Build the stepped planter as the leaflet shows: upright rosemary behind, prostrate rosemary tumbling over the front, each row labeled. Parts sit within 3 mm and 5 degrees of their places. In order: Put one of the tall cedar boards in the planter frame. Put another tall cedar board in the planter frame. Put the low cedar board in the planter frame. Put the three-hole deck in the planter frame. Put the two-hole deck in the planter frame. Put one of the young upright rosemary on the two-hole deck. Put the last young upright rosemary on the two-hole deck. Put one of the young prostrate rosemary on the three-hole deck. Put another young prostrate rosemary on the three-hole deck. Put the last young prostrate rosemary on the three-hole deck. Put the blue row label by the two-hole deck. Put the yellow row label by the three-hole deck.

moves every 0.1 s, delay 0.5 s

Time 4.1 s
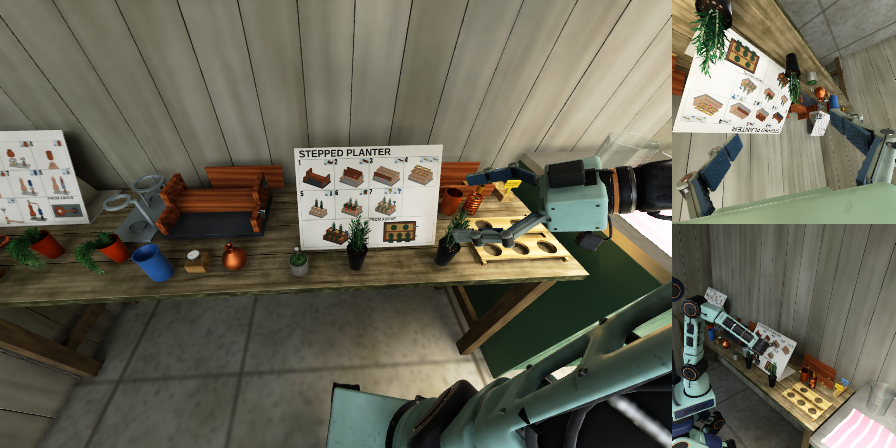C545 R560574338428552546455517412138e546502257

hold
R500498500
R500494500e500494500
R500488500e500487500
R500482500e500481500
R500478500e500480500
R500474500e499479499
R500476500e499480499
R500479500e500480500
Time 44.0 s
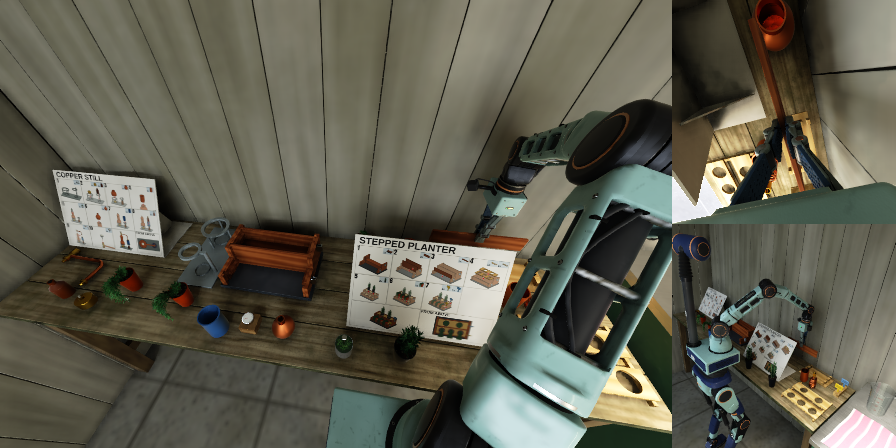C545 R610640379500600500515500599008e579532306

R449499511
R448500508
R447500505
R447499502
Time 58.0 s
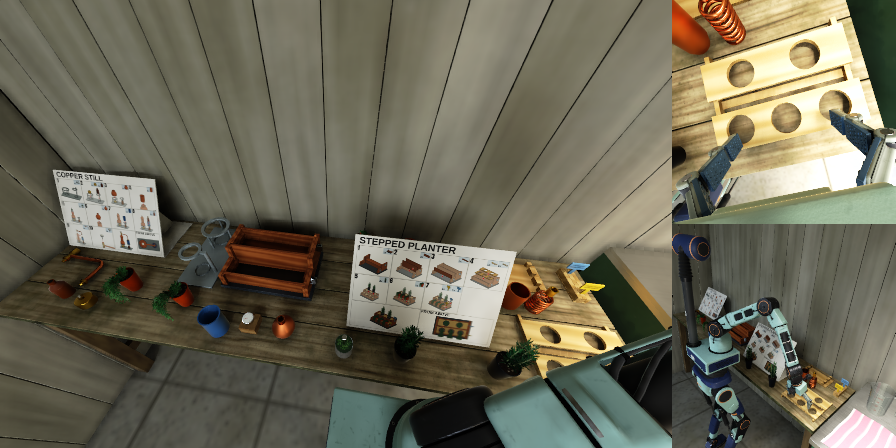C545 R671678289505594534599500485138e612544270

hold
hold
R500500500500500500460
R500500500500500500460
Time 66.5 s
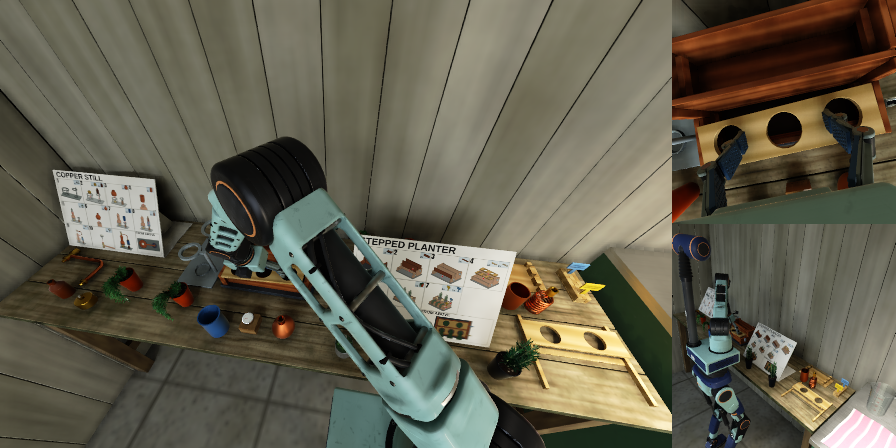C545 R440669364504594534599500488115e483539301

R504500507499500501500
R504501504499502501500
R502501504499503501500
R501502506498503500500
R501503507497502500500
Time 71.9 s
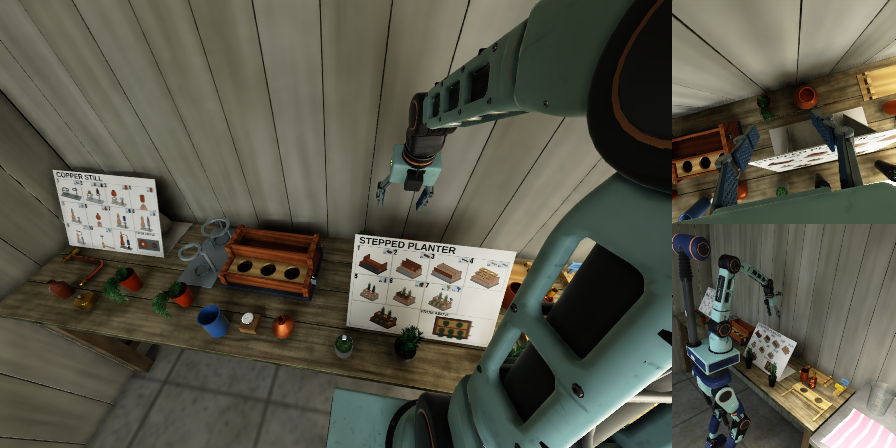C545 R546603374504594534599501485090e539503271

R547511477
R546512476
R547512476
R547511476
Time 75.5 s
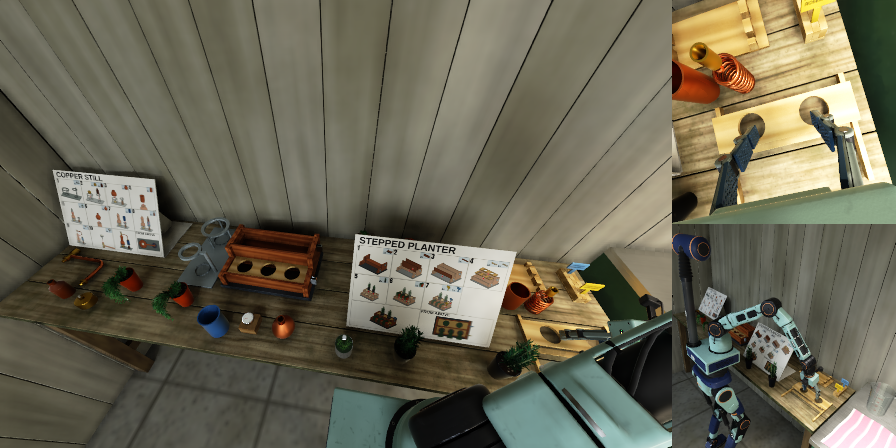C545 R675675313506594533599500484090e612546276

R501514505
R500511503
R500507502
hold
hold
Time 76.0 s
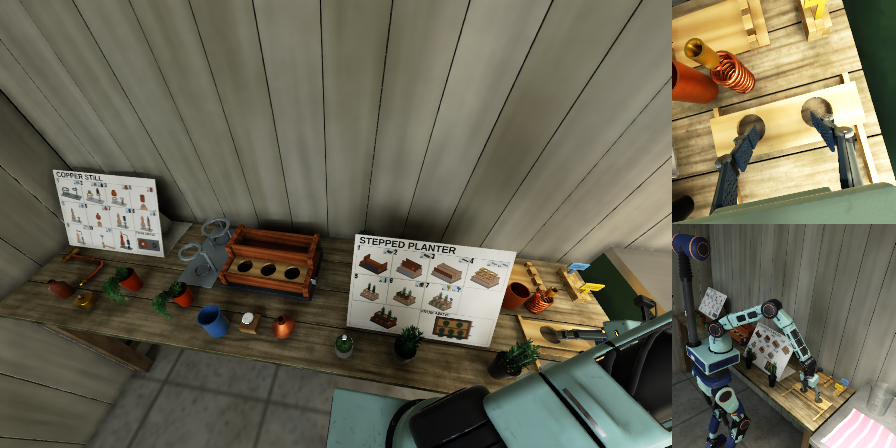C545 R675678315505594533599500485090e613548277

R500500501501500500460
R500500501500500500460
R500500500500500500460
R500500500500500500460
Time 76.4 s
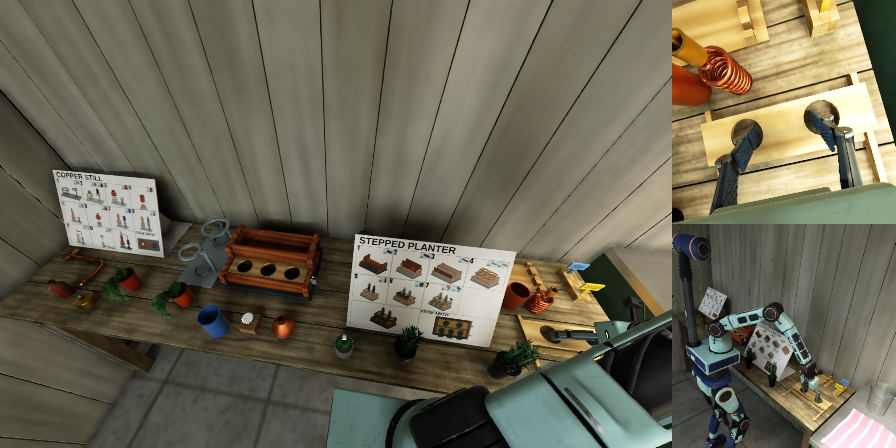C545 R675683316505594533599500486090e615552278

R500500499500500500460
R500500500500500500490
R500500500500500500490
R500500500500500500490
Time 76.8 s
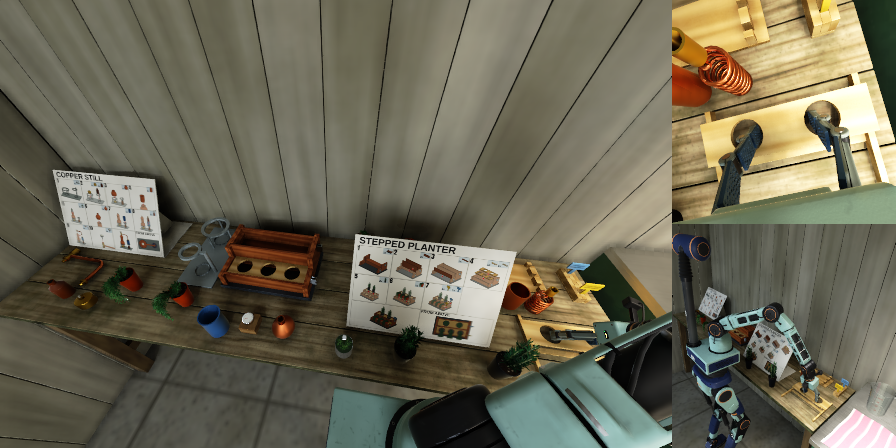C545 R675683317505594534599500486077e615552278

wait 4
R500488500
R500474500
R500459500
R500452500
R500447500
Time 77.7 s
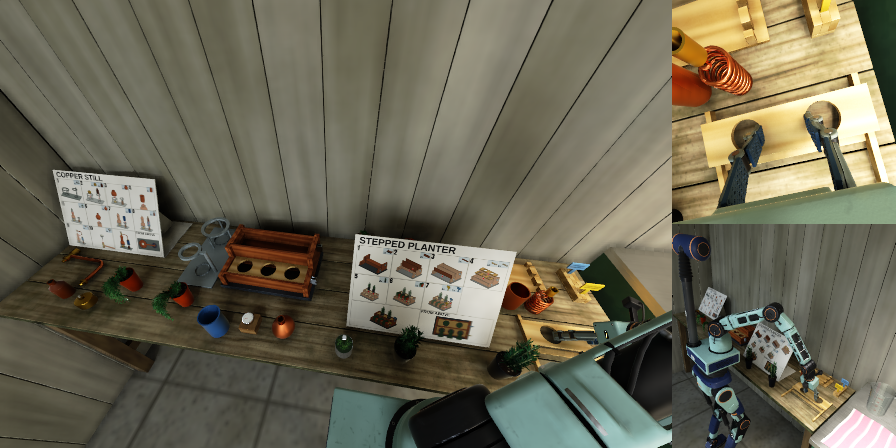C545 R675683316505594534599500486065e615552277

R499447500
R498447501e477474502
R497447502
R495448503
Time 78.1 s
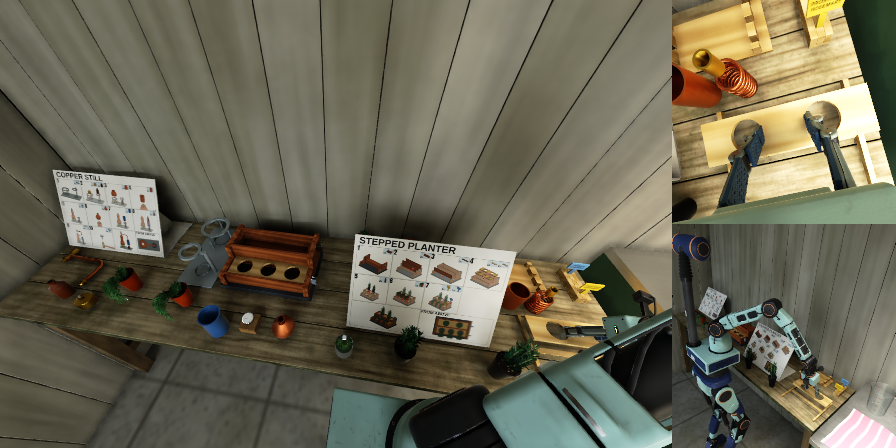C545 R675670316506594534599499486065e609542277

R493449503
R489450505
R484454508499500501500
R479470510
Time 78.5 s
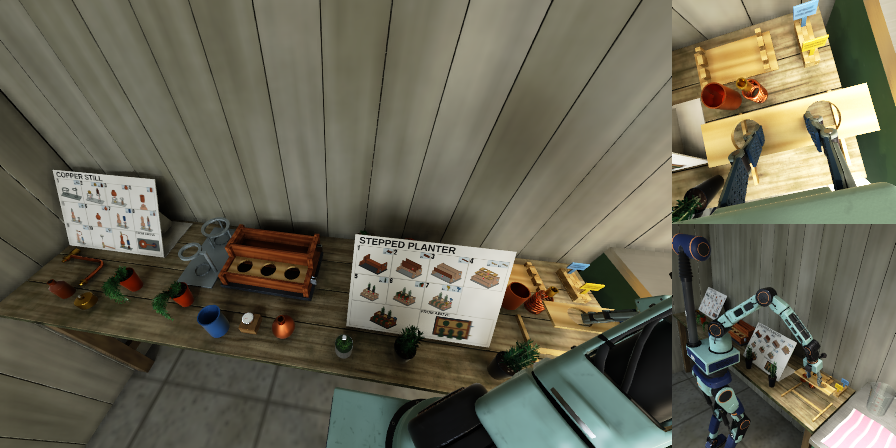C545 R675650317505594534599499486065e601532277

R475484513
R466492518
R458495521499500500500
R453497523
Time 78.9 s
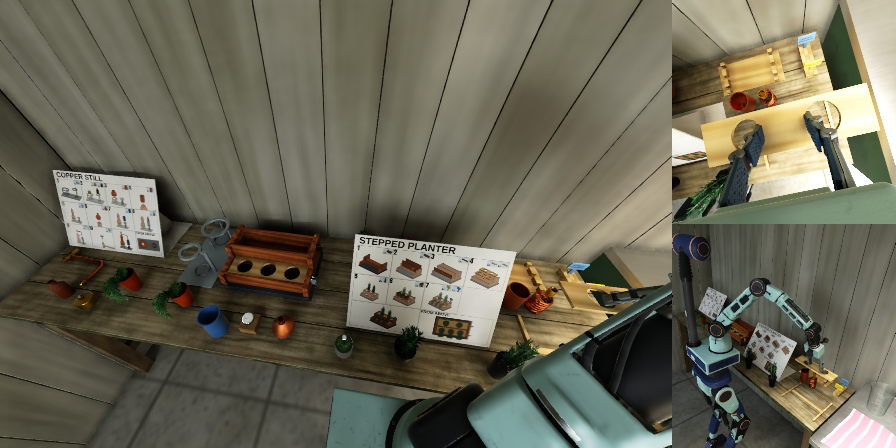C545 R671627318505594534599499486065e591522275

R451497523499500501500
R452497523
R452496524499500501500
R453496523499500501500
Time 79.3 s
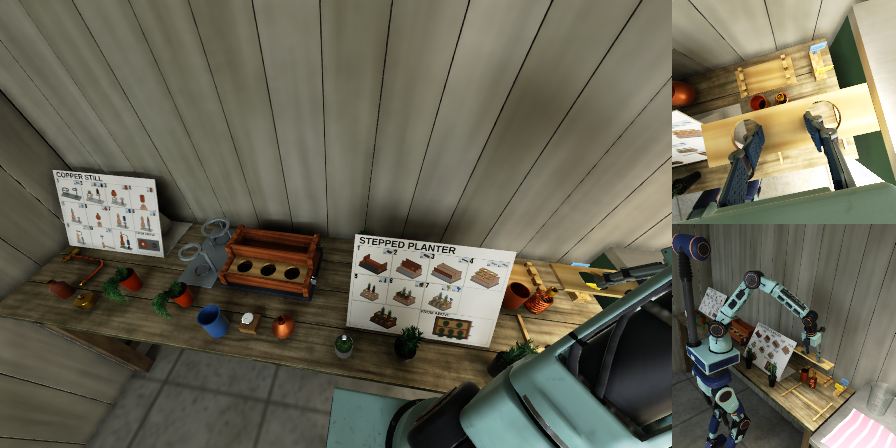C545 R660618324505594533599500485065e580515275

R453497523499499501500
R452497523499499501500
R453496523
R453497523499500501500
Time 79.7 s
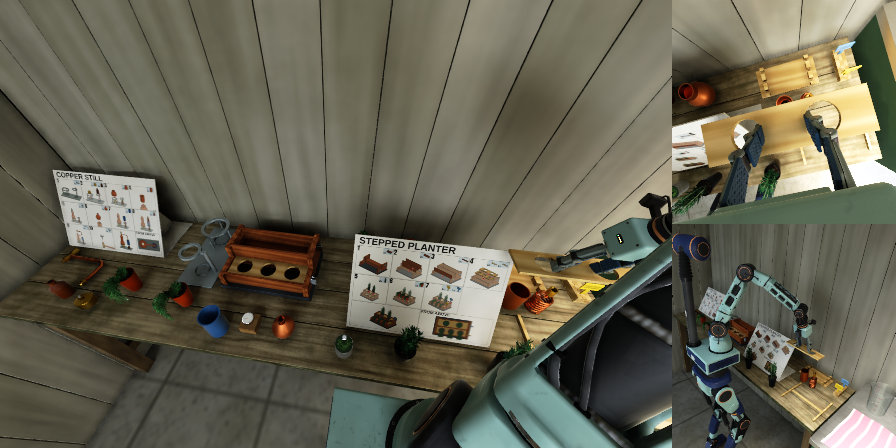C545 R639617334505595532599500485065e567509274

R452497524
R453496524499500500500
R454496522
R453498522
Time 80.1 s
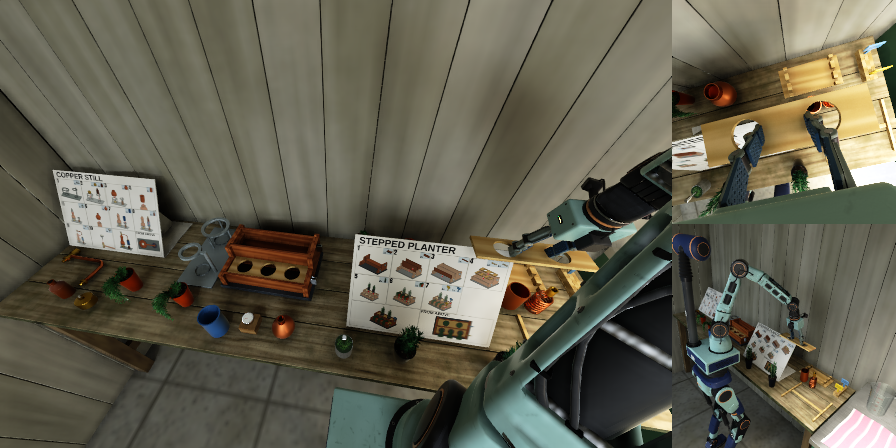C545 R618615344504595531599500485065e557506272

R452499522500500501500
R451500521499500501500
R450501520
R451503519
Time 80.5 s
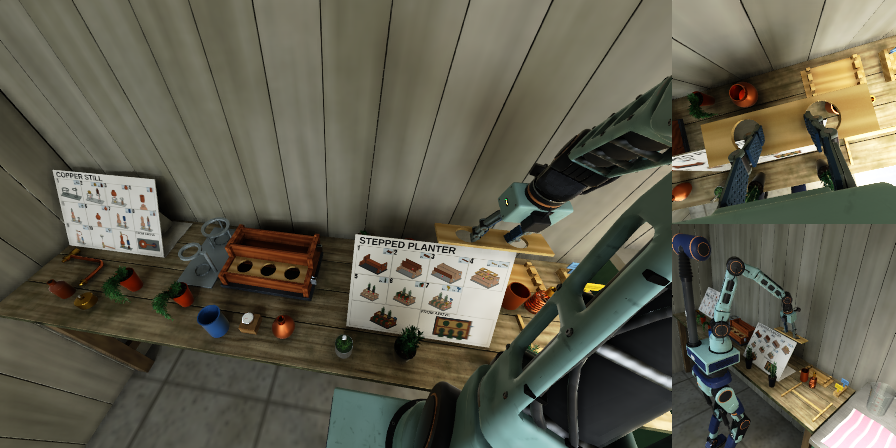C545 R597614354504596529599500485065e550504271

R451505517500500501500
R451507515
R449509515499500501500
R448510514
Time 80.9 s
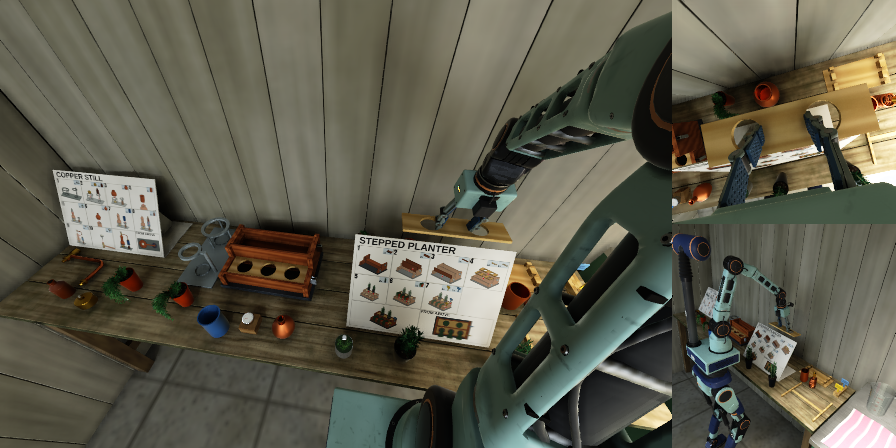C545 R576613364504596528599501484065e545504272

R449511512
R449512510
R450514509499500501500
R451516508
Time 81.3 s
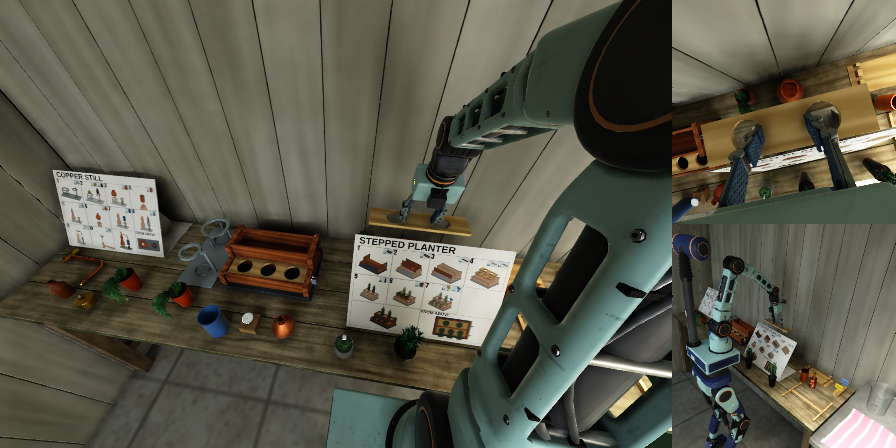C545 R554615371503596527599501484065e541505276

R450516508
R449516507
R450516507500499501500
R450516507
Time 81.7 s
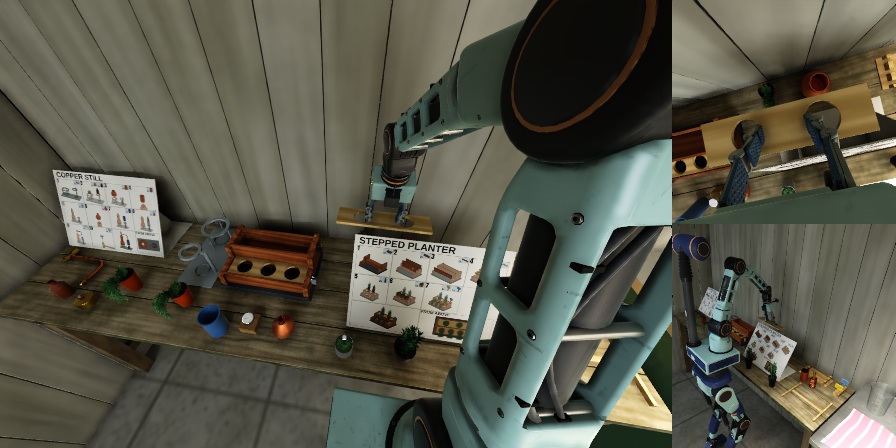C545 R529621377503597526599501484065e535508286

R450516507499500501500
R449516507
R451516507
R450517507500500501500
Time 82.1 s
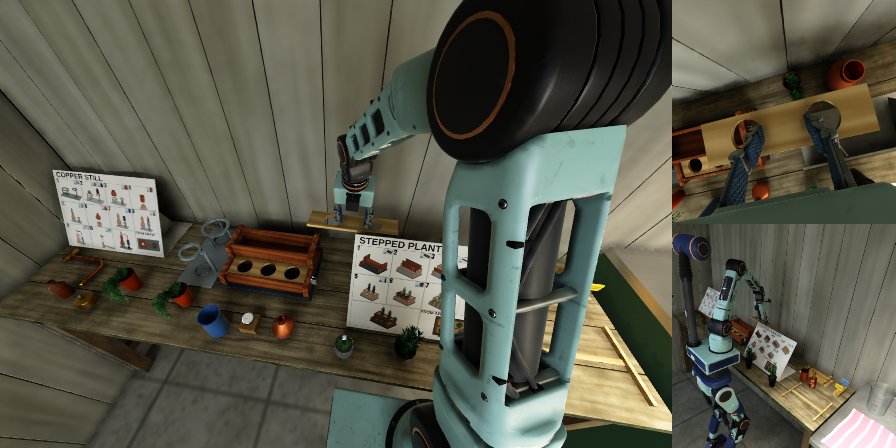C545 R509627380502597525599502484065e528511292

R449517507
R450517508500500501500
R451516508500500501500
R451517507
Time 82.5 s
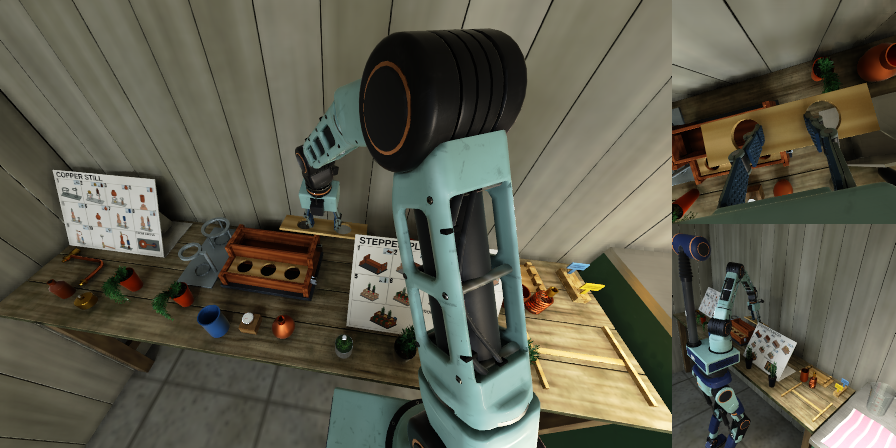C545 R487635383502597523599502484065e518518300

R456517506500500501500
R467516505
R480514504500500501500
R492510502
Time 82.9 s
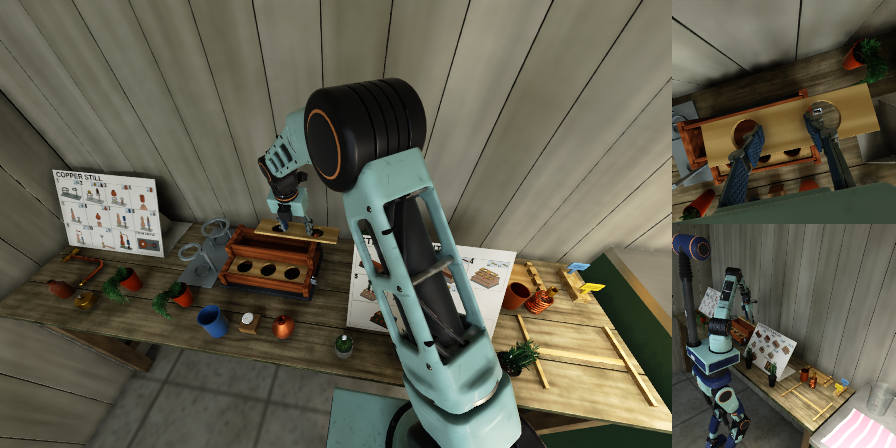C545 R466642386502598522599502484065e505528307

R497507500
hold
R500501500
hold
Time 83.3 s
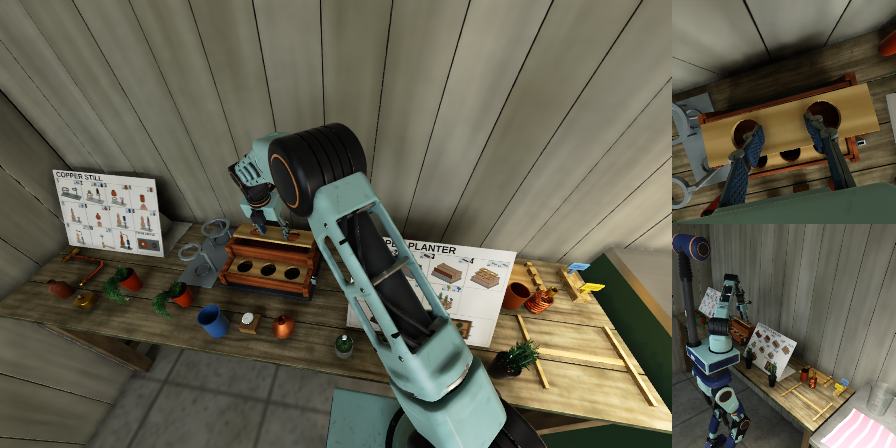C545 R447649388501598521599502483065e494541312

hold
hold
R500503499
R499505499
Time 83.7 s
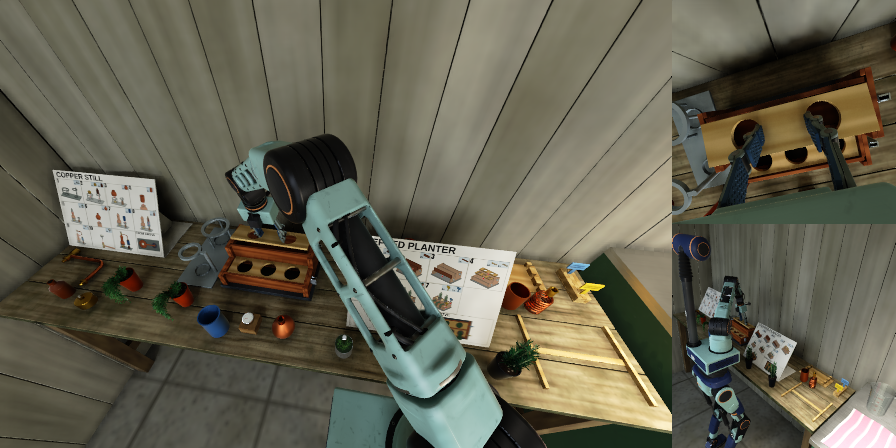C545 R444653389501598521599503484065e492544313

R499506500
R500504500500500501500
R502503500
R504502500
R503503500500499499500
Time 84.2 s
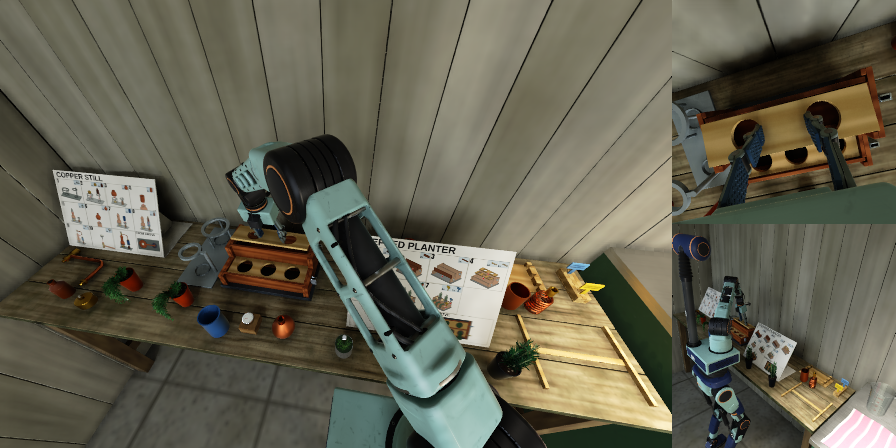C545 R444654388501598521599503484065e492544313

R501505500500499498500
R500505502500500498500
R500503503502500498500
R499503502506500499500
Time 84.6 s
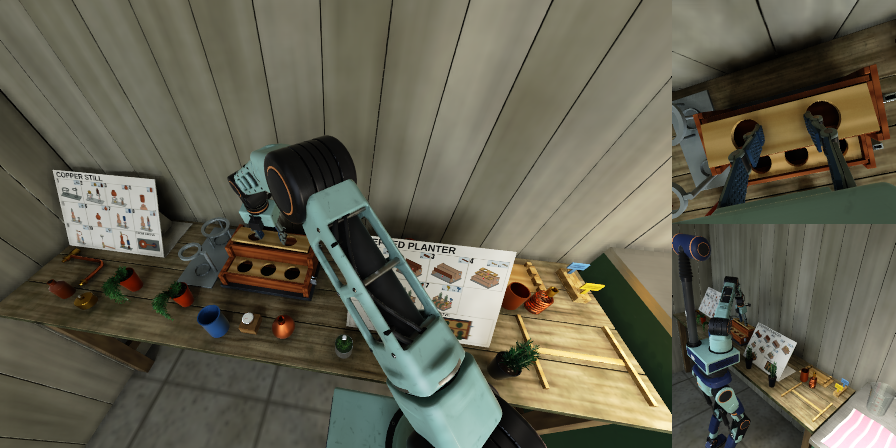C545 R444655389500598521599504483065e492544314

R499505500509500498500
R499506500508500498500
R499506499506500499500
R500504499
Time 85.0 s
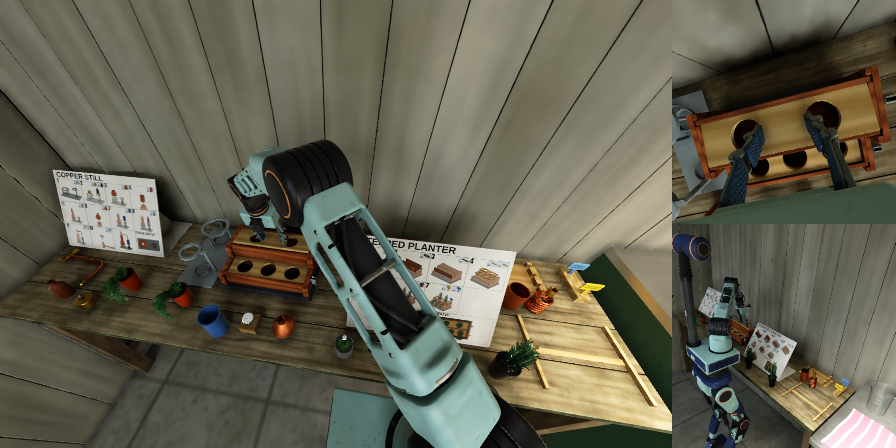C545 R445657389502598521599501484065e491546314

R500503499
hold
hold
R500502499500500500521
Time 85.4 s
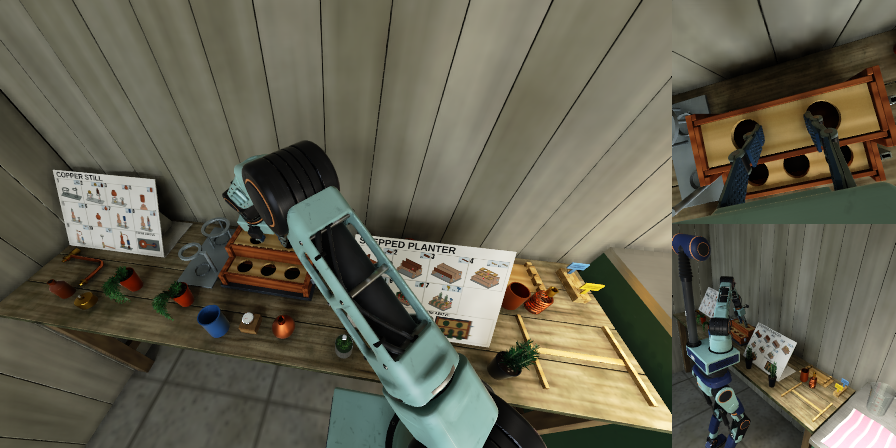C545 R444660389504595532599501484065e487545309

hold
hold
hold
R500498500
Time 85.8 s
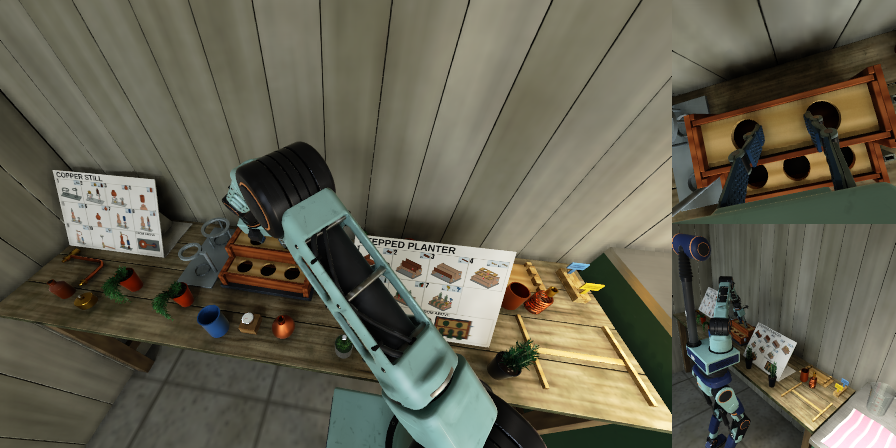C545 R444660389504594534599501484065e486544308

R499491497
R499482494
R499473493501499500500
R499469495502498499504
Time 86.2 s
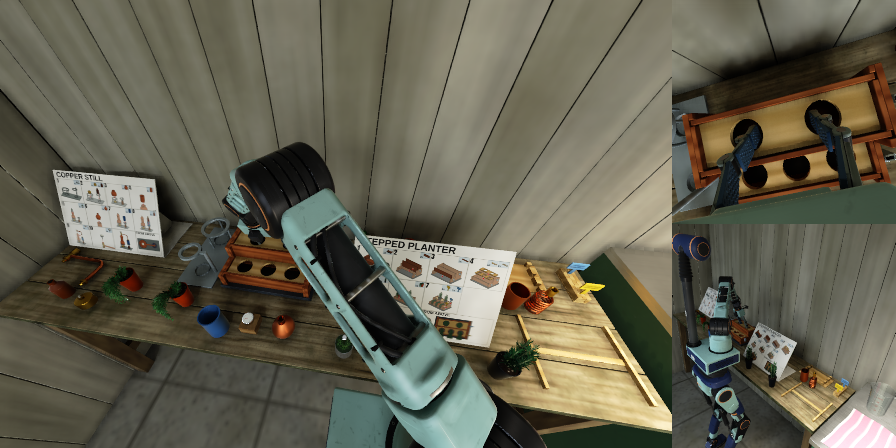C545 R444661389504594534599501484086e486545308

R500475498502498499500
R500483502502498500500
R501490504502499500500
R501494503502499499500
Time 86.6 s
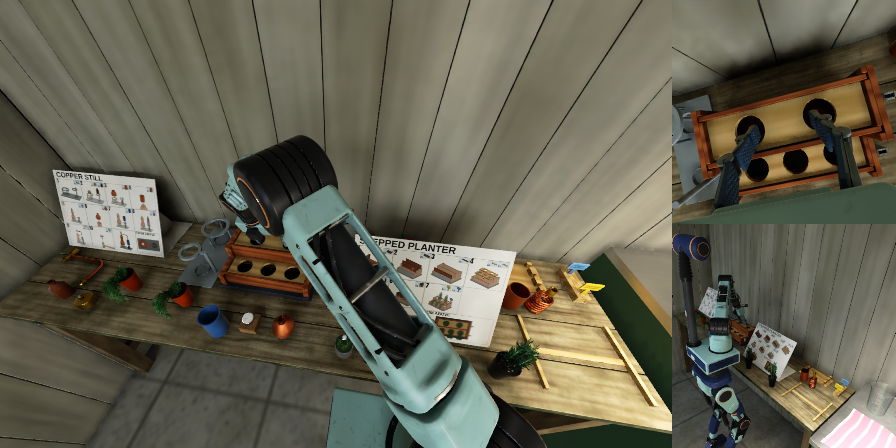C545 R444655387504594534599501484086e486542306

R500498501
hold
hold
hold
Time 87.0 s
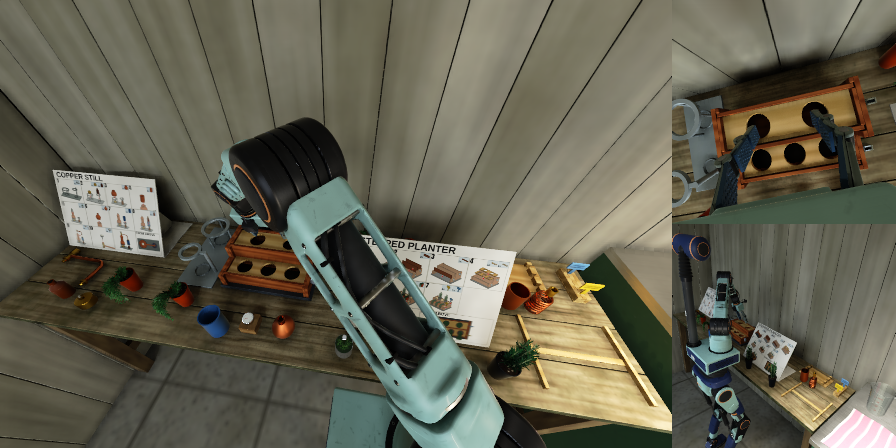C545 R444646386503593537599502488090e489535302

hold
B499502500
B498505500
R499500500 B497509500
B497513500
B496517500
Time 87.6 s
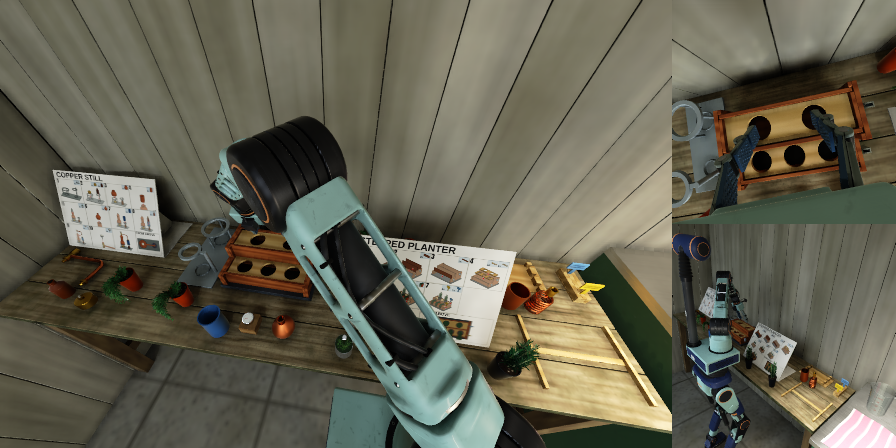C545 R444645387504592539599501488090e489535301

B496520500
B495523500
B494527500
B493529500
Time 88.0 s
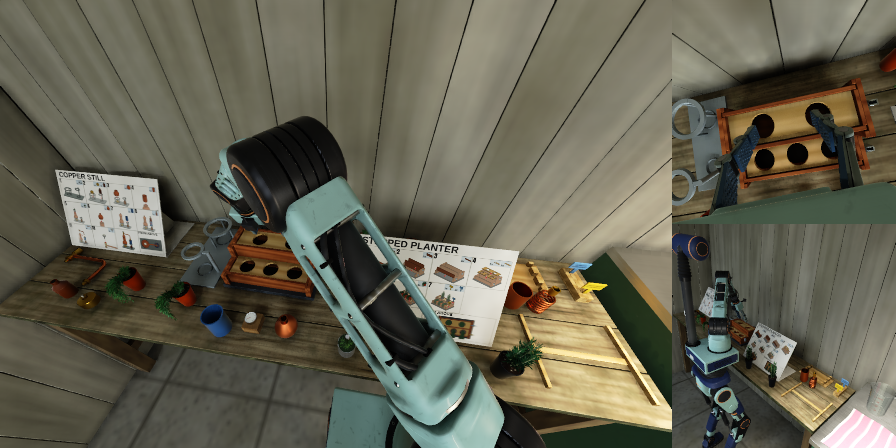C545 R444645387504592539599501488090e489535301

B492531500
B492533500
B492535500
B491537500
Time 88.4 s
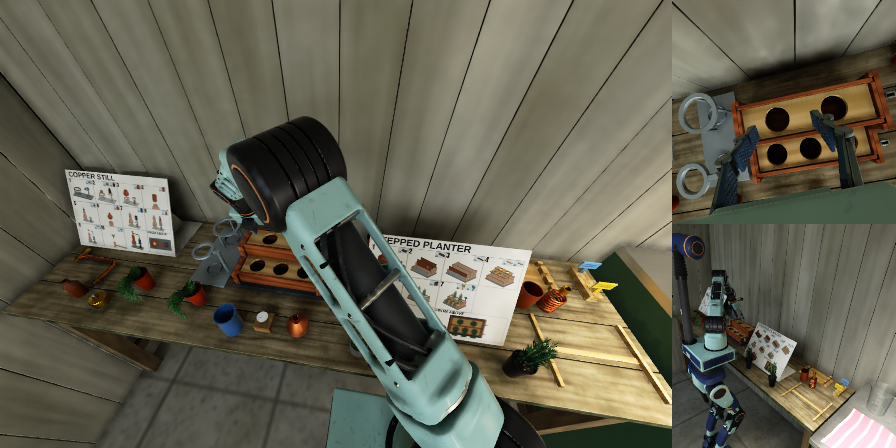C545 R444645387504592538599501488090e490535301

B491538500
B491538500
B491538500
B491539500
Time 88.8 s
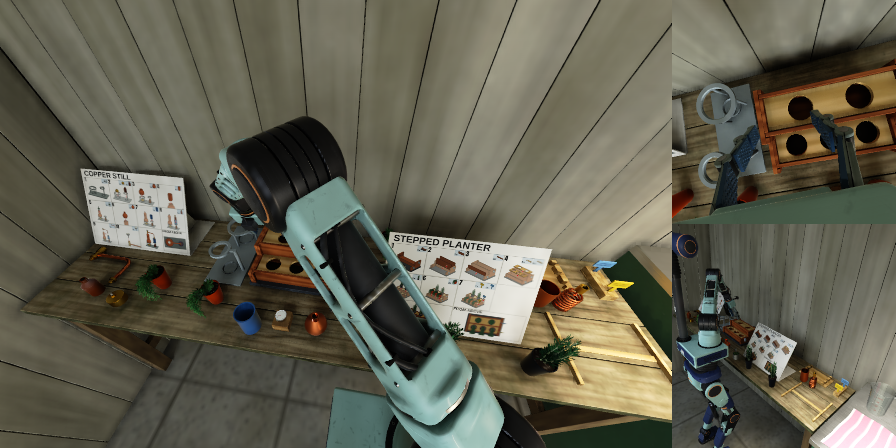C545 R444645387504592539599501488090e490535302

B491538500
B491537500
B491536499
B492534499
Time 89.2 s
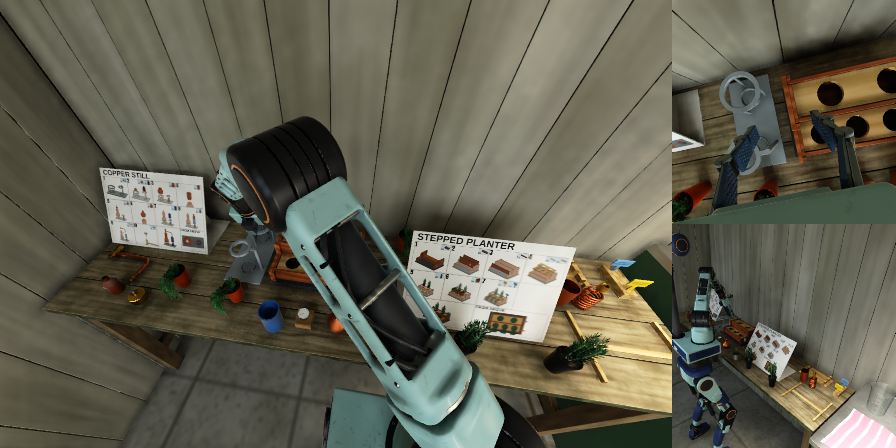C545 R444645387504592538599501488090e491535302

B492533500
B493530500
B494527500
B494524500
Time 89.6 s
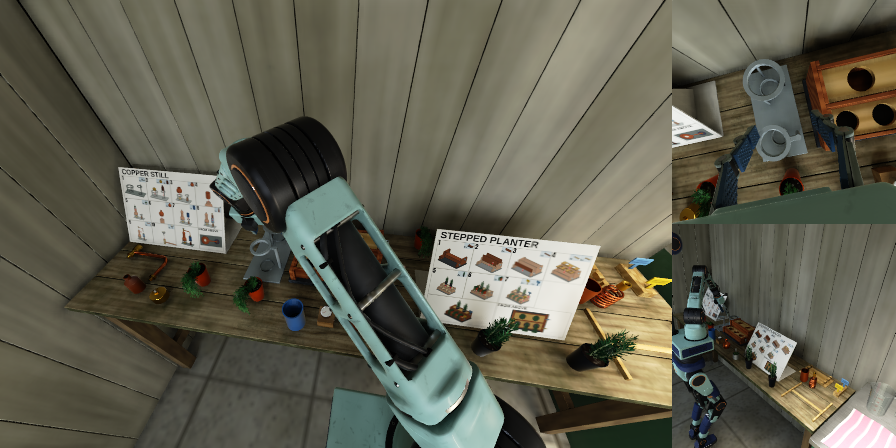C545 R444645387504592539599501488090e490535302

B495522500
B496519500
B496515500
B497510500
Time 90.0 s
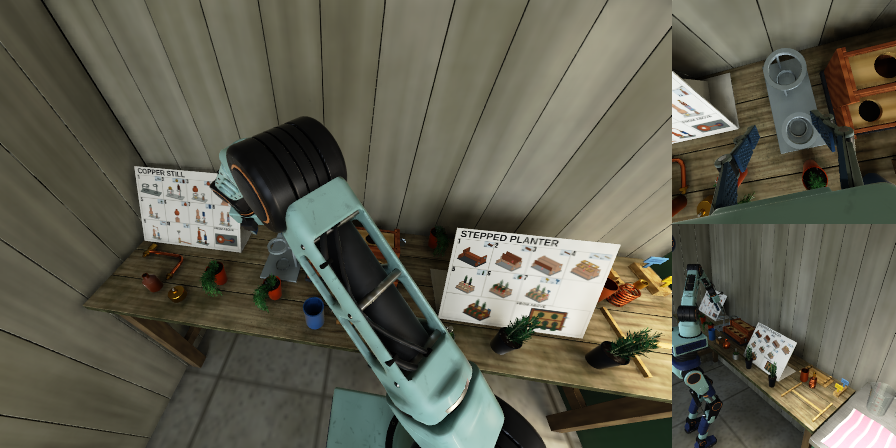C545 R444645387504592539599501488090e490535302

B498507500
hold
hold
hold
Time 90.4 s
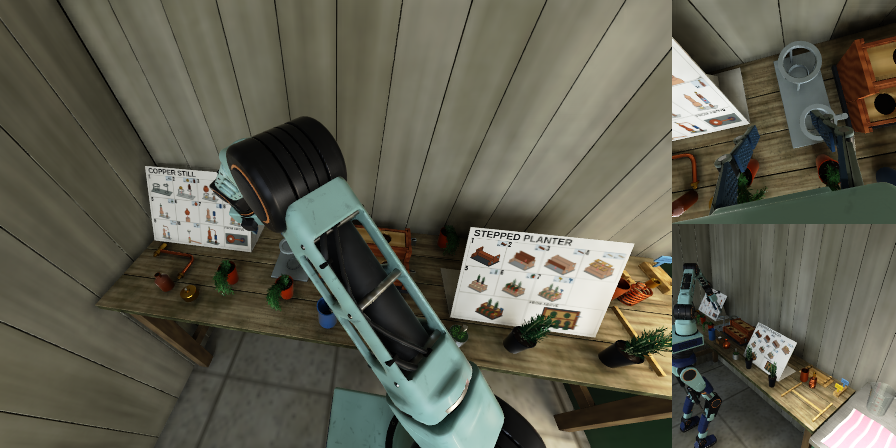C545 R444645387504592538599501488090e490535301

hold
hold
R510495498
R522490495
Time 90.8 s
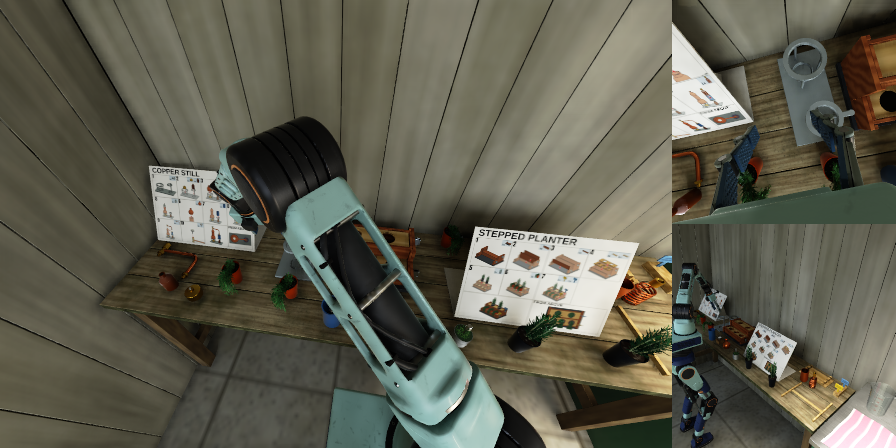C545 R444645387504592538599501488090e489535301

R535487493501499500500
R545488490
R551489489501499500500
R552490489
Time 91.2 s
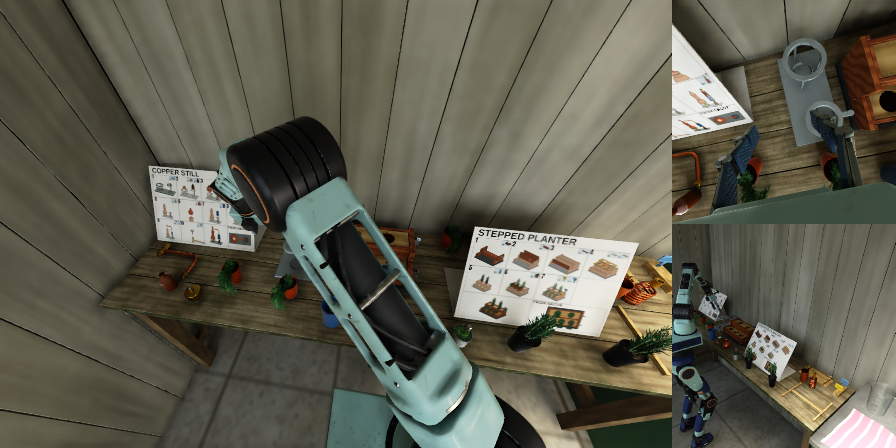C545 R444645387504592538599501488090e489535301

R551491489
R551492489500499499500
R551492489
R551492489501499499500
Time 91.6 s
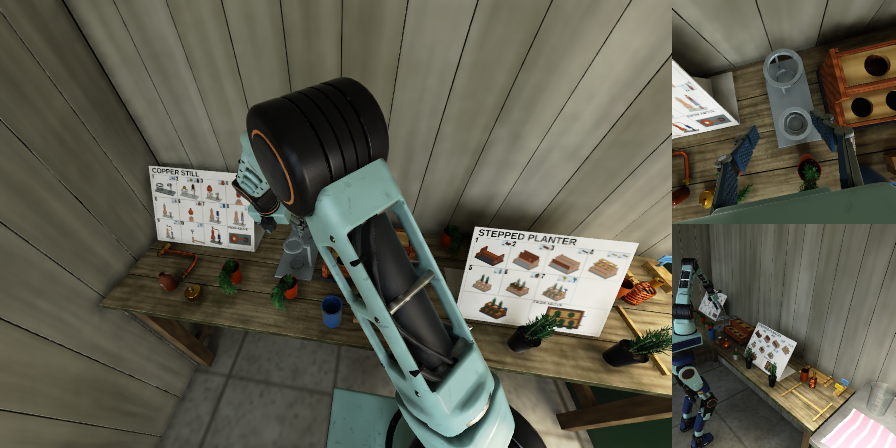C545 R461639383503592540599501489090e497525297

R552492489
R553492489
R552492489500500500500
R552492489501499500500
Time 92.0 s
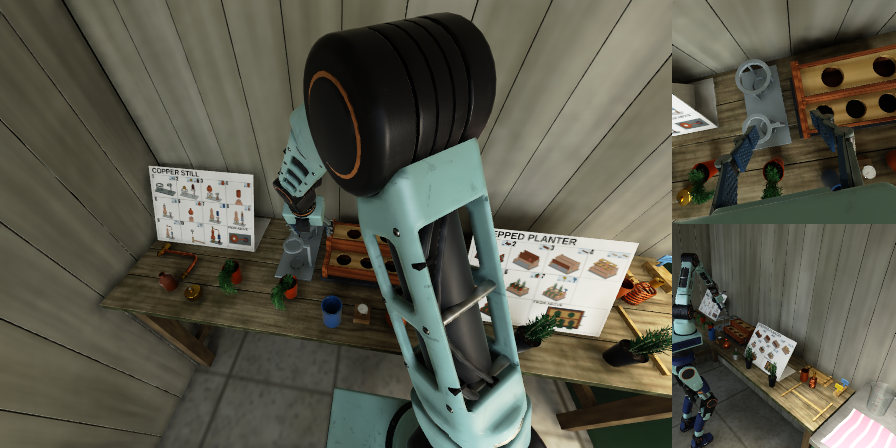C545 R484636379503591541600501491090e509515291

R551493489
R552493489
R551493489500499499500
R551493489501499499500
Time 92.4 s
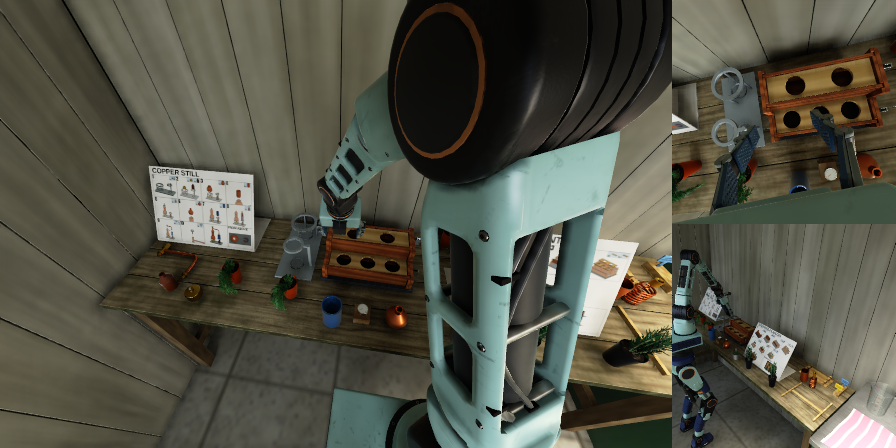C545 R507632374503590543600501492090e521509284

R551493489
R553492489
R553492488500499500500
R553493488501498500500
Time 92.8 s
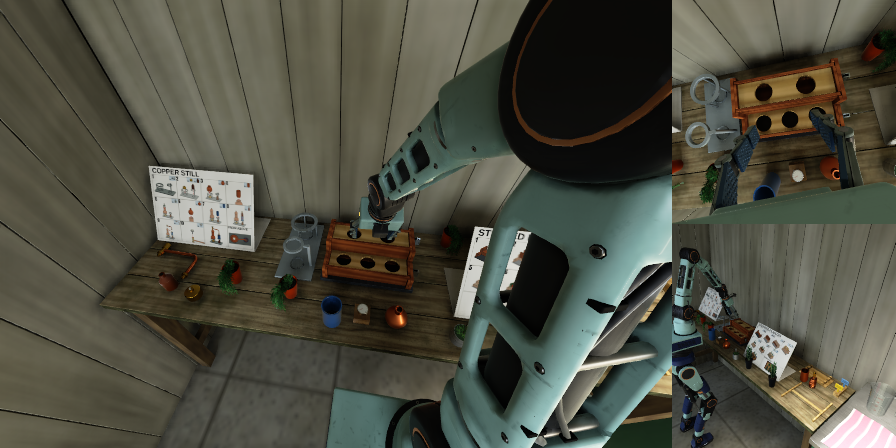C545 R529629369502590544600501493090e533505277

R551494487
R550495485501499499500
R549496481501499499500
R549497476
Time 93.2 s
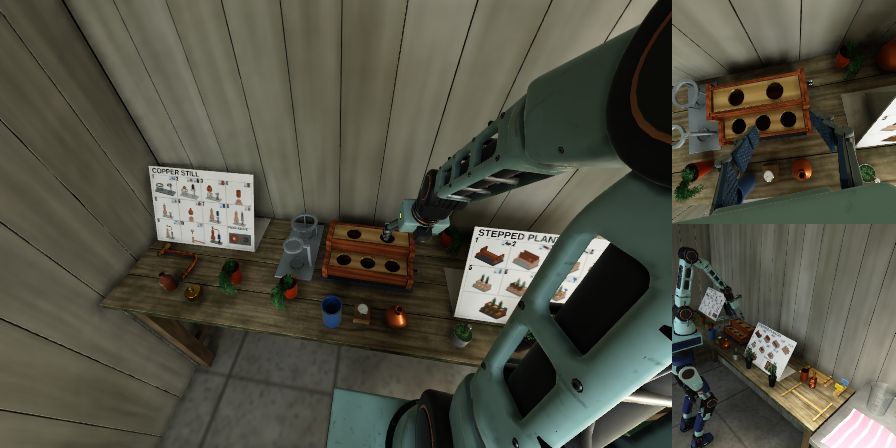C545 R552625365502589545600501494090e541503270

R547498473501499499500
R543499471
R540501468501499500500
R538503465
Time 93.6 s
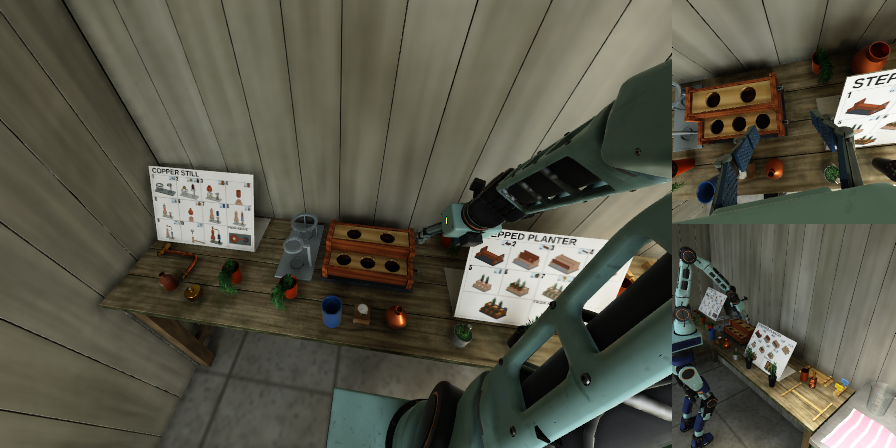C545 R574623359501588547600501496090e546503266

R537504461
R534504460501499500500
R532506458
R530509458
